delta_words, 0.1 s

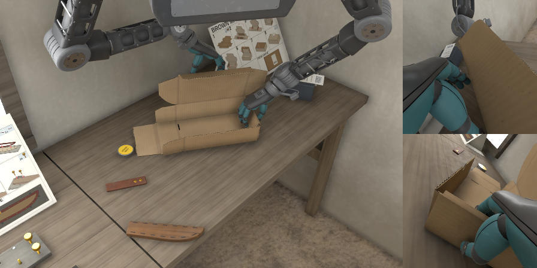R 195 933 1171, -13 99 -4, -96 -13 -25, 16, tips 16 34 122, 23 65 125, 5 65 124, -13 65 121. L 26 751 1204, 1 100 -4, -96 0 -28, 94, tips 15 7 124, 21 -101 125, 4 -101 126, -12 -101 122. Base. Camera 966, 1 65 76, 100 -1 0

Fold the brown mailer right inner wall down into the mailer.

R up 1 tipaway 0 close 15t502530485i497478491m500490496r501491497 L right 0 close 1t500500500i500500500m500500500r500500500
